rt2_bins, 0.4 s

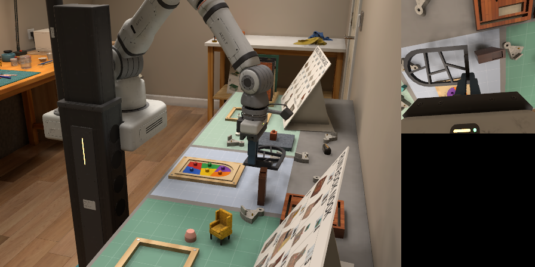R -156 -523 94, 0 0 -100, -100 2 0, 7. Base. Camera -1211 -774 580, 87 33 -36, 36 -93 0

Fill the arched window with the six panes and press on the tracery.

0 147 186 143 127 129 37 255 128 128 128
